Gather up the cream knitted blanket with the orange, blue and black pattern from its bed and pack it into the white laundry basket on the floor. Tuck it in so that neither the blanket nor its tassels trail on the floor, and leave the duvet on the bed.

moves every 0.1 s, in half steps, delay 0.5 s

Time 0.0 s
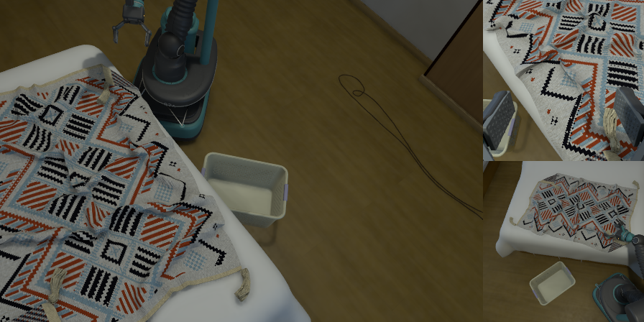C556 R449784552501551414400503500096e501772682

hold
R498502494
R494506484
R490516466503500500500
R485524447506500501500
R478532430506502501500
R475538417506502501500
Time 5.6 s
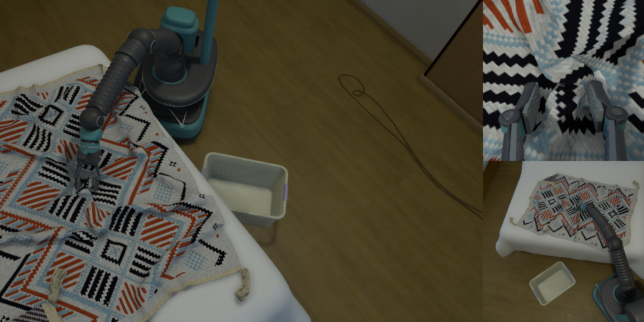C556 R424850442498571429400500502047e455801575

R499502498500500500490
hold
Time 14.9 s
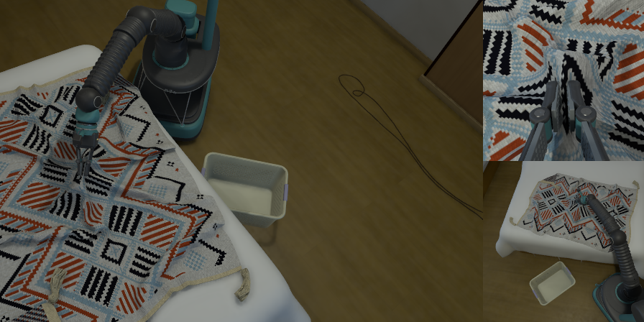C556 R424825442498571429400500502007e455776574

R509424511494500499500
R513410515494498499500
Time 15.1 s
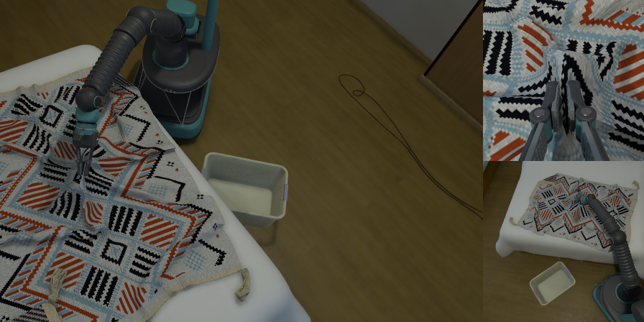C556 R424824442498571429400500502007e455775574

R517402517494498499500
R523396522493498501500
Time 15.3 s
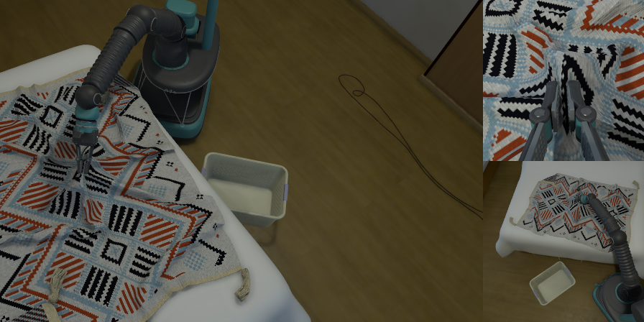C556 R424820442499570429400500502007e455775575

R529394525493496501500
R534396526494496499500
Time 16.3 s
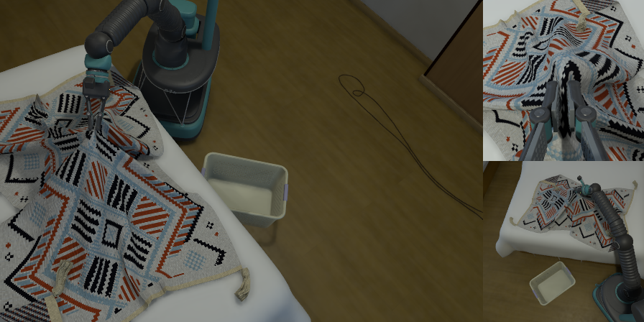C556 R437772453502562422400500497007e461762588

R574426540497488500500
R580430540499486498500
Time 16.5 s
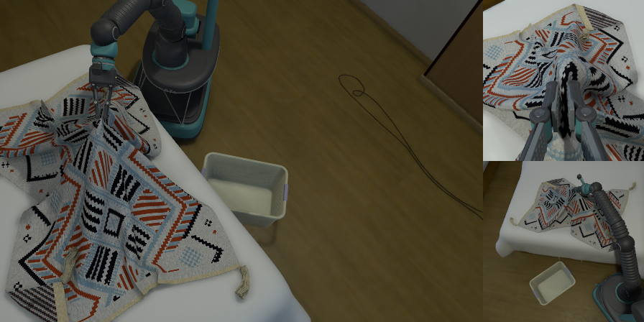C556 R443763457505561421400500494007e463759591

R584434539500486500500
R587440540500484500500
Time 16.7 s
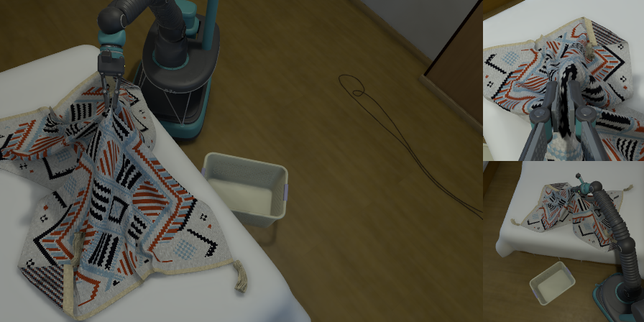C556 R450754461508560420400500490007e466757593

R590444540499484498500
R594452539499482498500
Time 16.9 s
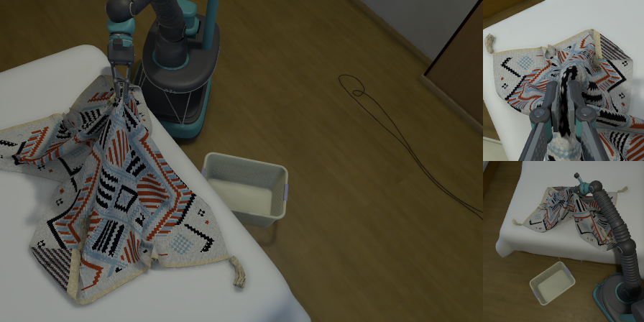C556 R457746465511559420401500486007e468755596

R597458536500482500500
R600462537500480500500
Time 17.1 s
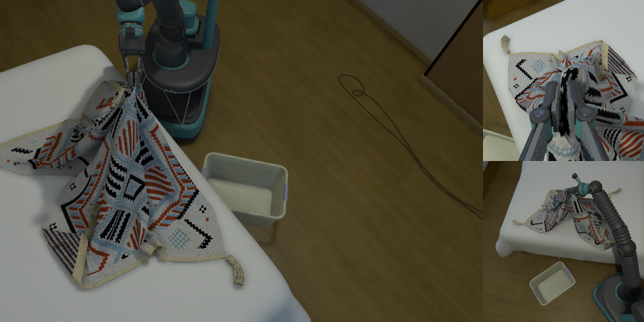C556 R468737470516559421402500481007e472753597

R601466538500480500500
R601472538499480498500
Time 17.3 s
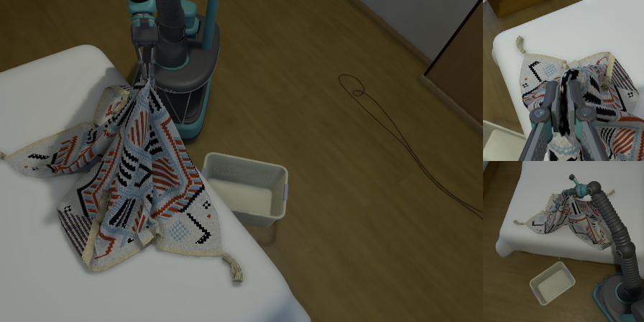C556 R475733473519559422403500476007e473753598

R604474538499480498500
R604478538500478500500
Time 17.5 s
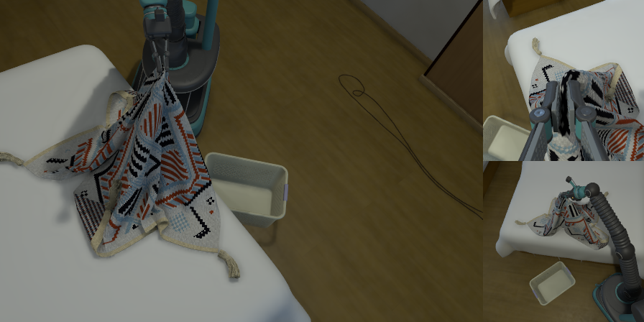C556 R485728477524559423404500470007e476752599

R606484537500478500500
R604488538500478497500
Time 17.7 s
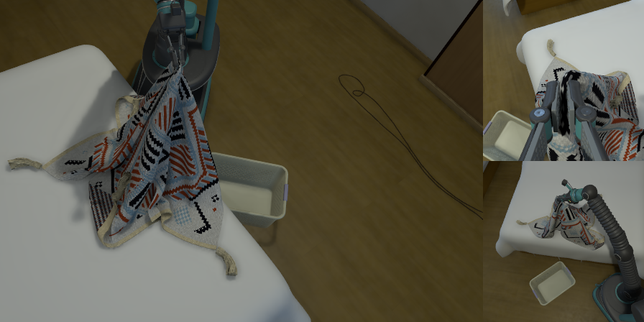C556 R496725481529559425407500464007e479752599

R605490543500478497500
R604492544500478500500
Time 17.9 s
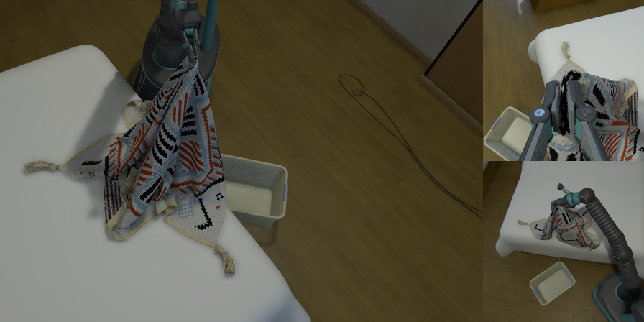C556 R507722485534559427409500458007e482752599

R604494544500478500500
R599496545499478498500
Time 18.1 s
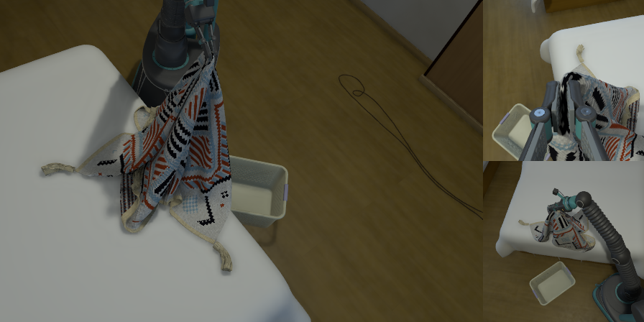C556 R518720489539559430413499451007e485752599

R596496548499478498500
R593494550499478498500
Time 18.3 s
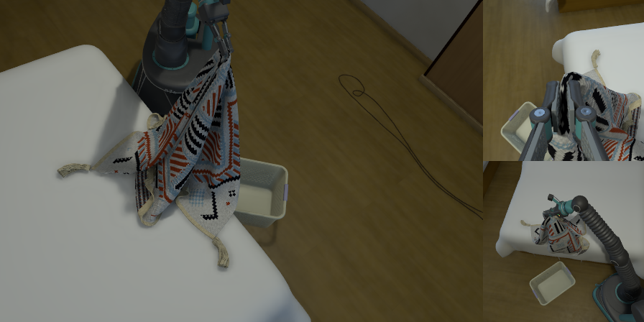C556 R529719493545559433417500445007e489753599

R590498550500478500500
R581498548500480500500
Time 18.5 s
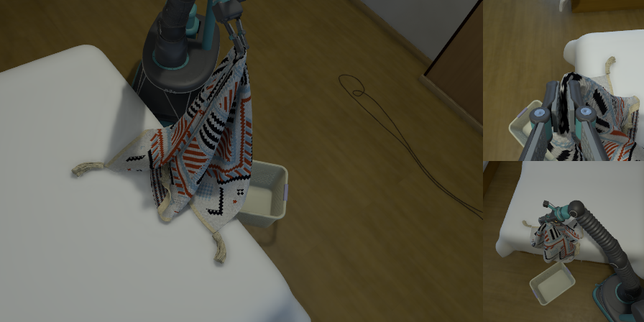C556 R540719497550559436421500438007e492753600

R570496544502482499500
R555496535500486497500
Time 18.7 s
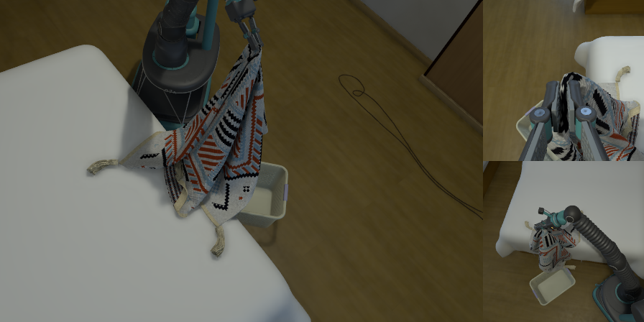C556 R551719502555559440426500432007e496753601

R541496528499488498500
R528496521500492500500
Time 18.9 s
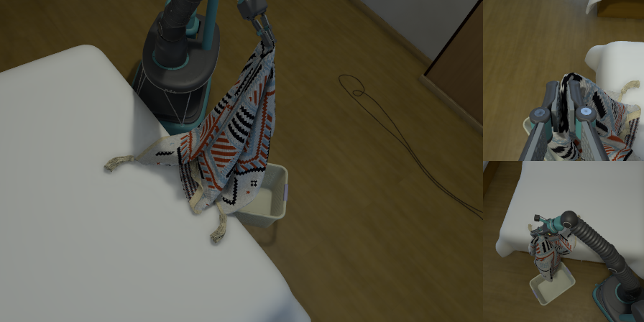C556 R561718507559559445432500427007e499753602

R517498512500494500500
hold
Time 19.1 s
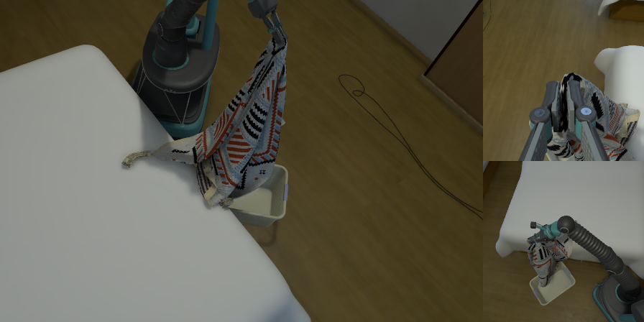C556 R569719512562559449437500423007e503753602

hold
R498498501
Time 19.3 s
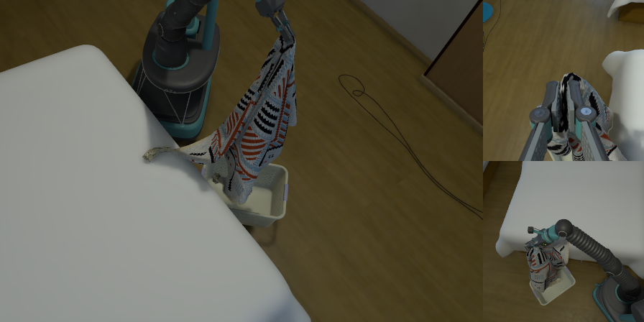C556 R575718515565559452440500420007e505754602

R498498501
hold
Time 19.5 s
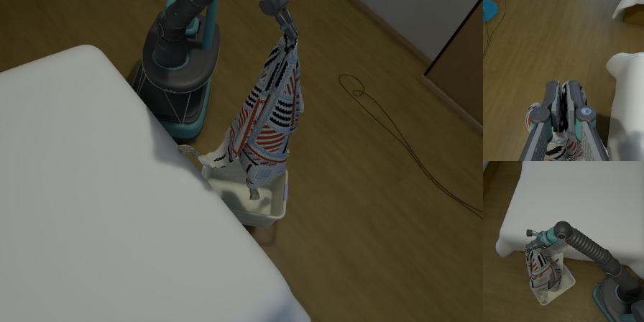C556 R578718517566559454442500418006e507755601

hold
hold
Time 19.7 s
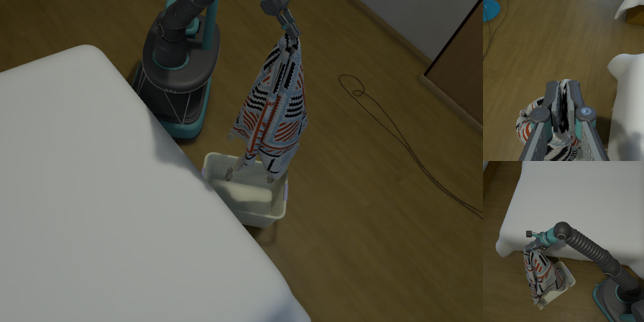C556 R578718518566559454443500418006e507756601

hold
hold
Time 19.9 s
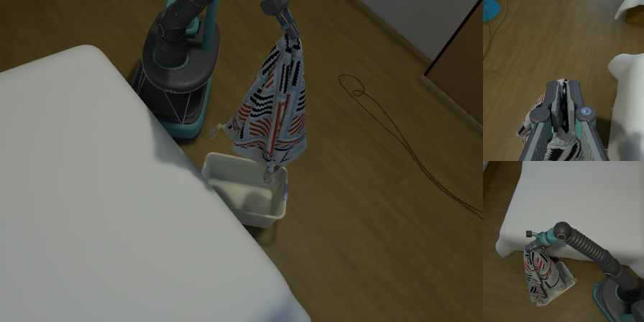C556 R578718518566559454443500418006e507755601

hold
hold
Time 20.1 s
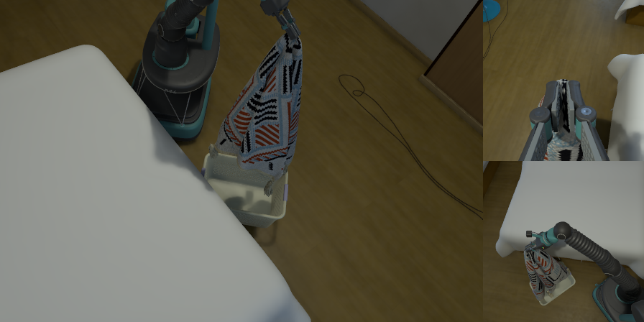C556 R578718518567559454443500418007e507755601

hold
hold
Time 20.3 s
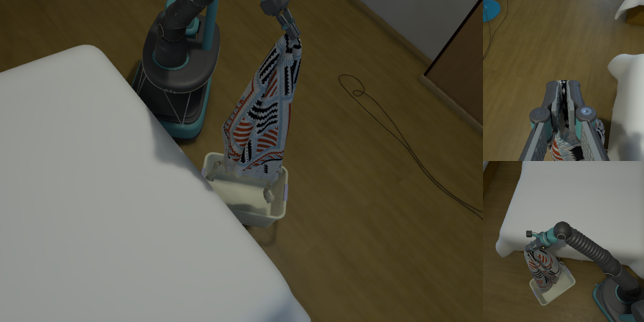C556 R578718518567559454443500418007e507755601

hold
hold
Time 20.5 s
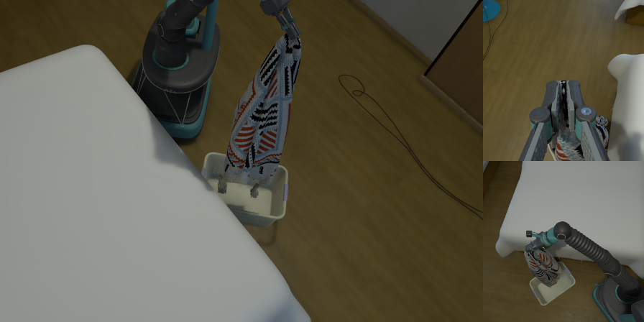C556 R578718518567559454443500418007e507755601

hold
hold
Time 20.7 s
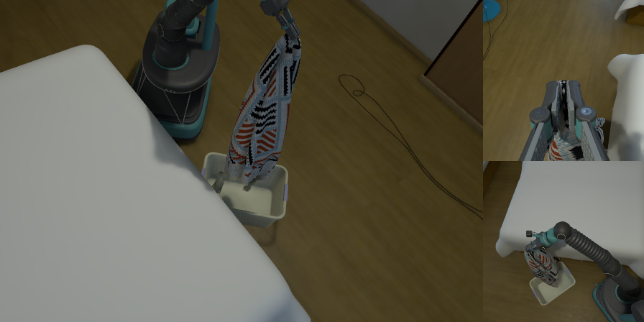C556 R578718518567559454443500418007e507755601

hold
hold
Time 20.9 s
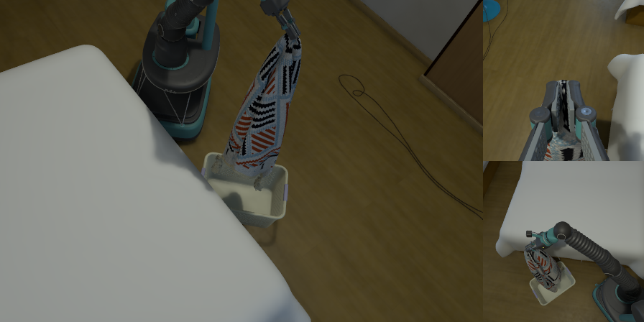C556 R578718518567559454443500418006e507755601

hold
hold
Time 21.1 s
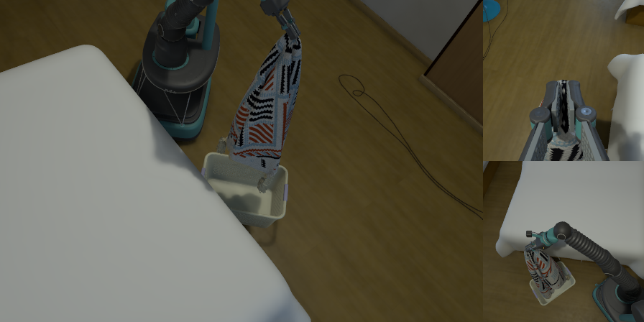C556 R578718518567559454443500418006e507755601

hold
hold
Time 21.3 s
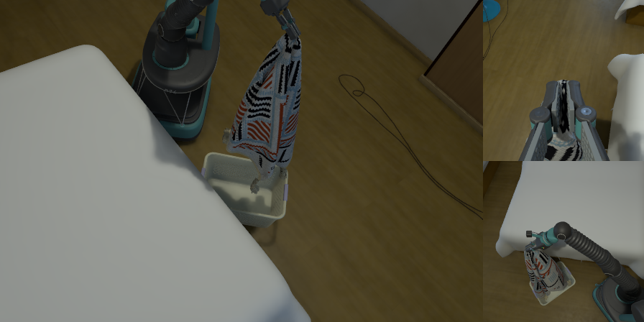C556 R578718518566559454443500418006e507755601

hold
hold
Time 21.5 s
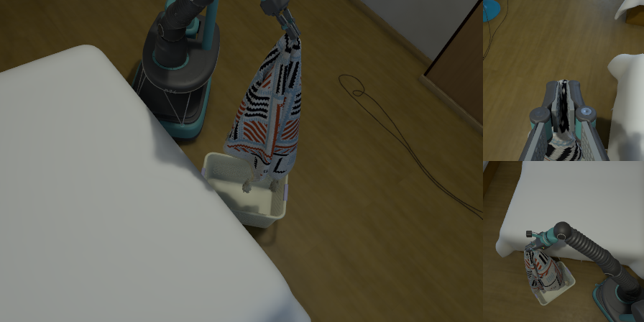C556 R578718518566559454443500418006e507755601

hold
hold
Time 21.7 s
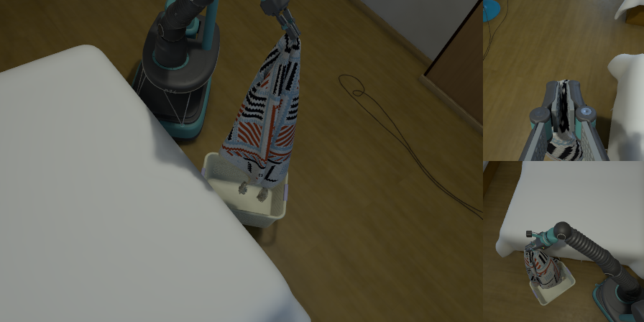C556 R578718518566559454443500418006e507755601

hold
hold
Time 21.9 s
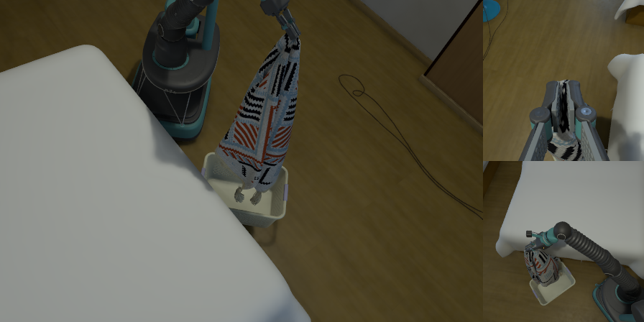C556 R578718518566559454443500418006e507755601

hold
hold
